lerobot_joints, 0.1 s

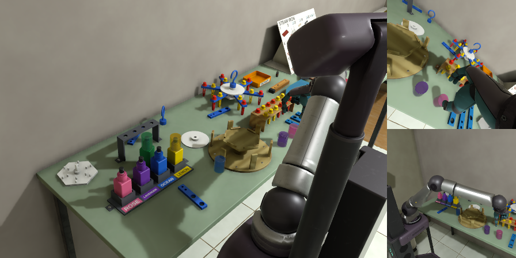R joints 77 52 5 52 34 69 -85, 340 -573 122, 0 1 -100, 100 2 0, 53, tips 15 13 124, 23 81 125, 6 81 125, -10 40 66, -21 39 60. Torso joints 605. Base. Camera -188 667 880, 54 -63 -56, -74 -67 5
{"j1.pos": 76.7, "j2.pos": 52.1, "j3.pos": 5.3, "j4.pos": 52.4, "j5.pos": 34.1, "j6.pos": 69.3, "j7.pos": -85.4, "grip.pos": 55, "thumb_x.pos": 14.6, "thumb_y.pos": 12.7, "thumb_z.pos": 124.0, "index_x.pos": 23.4, "index_y.pos": 80.8, "index_z.pos": 125.3, "middle_x.pos": 5.8, "middle_y.pos": 81.0, "middle_z.pos": 125.0, "ring_x.pos": -9.7, "ring_y.pos": 40.3, "ring_z.pos": 65.9, "little_x.pos": -20.9, "little_y.pos": 38.8, "little_z.pos": 60.0, "t1.pos": 605.5, "forward.pos": 0.0, "left.pos": 0.0, "turn_left.pos": 0.0}

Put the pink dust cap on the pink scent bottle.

{"j1.pos": 77.6, "j2.pos": 57.0, "j3.pos": 5.2, "j4.pos": 49.6, "j5.pos": 34.2, "j6.pos": 67.2, "j7.pos": -86.6, "grip.pos": 55, "thumb_x.pos": 14.4, "thumb_y.pos": 12.3, "thumb_z.pos": 124.0, "index_x.pos": 23.4, "index_y.pos": 80.6, "index_z.pos": 125.3, "middle_x.pos": 5.8, "middle_y.pos": 80.8, "middle_z.pos": 124.9, "ring_x.pos": -9.8, "ring_y.pos": 40.3, "ring_z.pos": 65.8, "little_x.pos": -21.0, "little_y.pos": 38.6, "little_z.pos": 59.8, "t1.pos": 605.5, "forward.pos": 0.0, "left.pos": 0.0, "turn_left.pos": 0.0}
